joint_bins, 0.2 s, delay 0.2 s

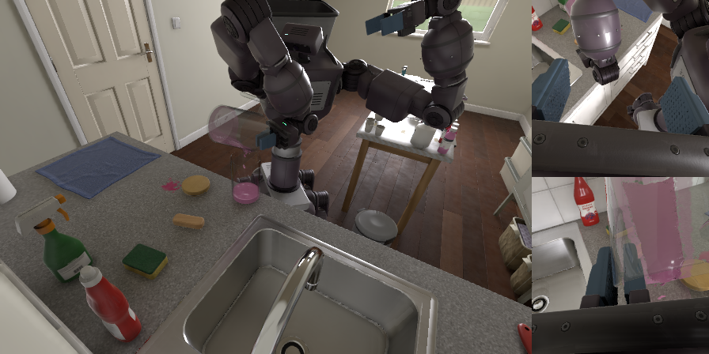R joints 138 41 -134 134 -99 115 166, 487 -254 1154, 40 -91 -10, -91 -40 9, 10. L joints 82 43 1 119 -61 83 -3, 407 90 1439, -14 -92 -37, -97 20 -14, 94. Torso joints 222. Camera 1127 -413 1532, -76 21 -61, 24 97 4

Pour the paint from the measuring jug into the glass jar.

128 128 128 128 128 128 128 0 128 128 128 128 128 128 128 255 128
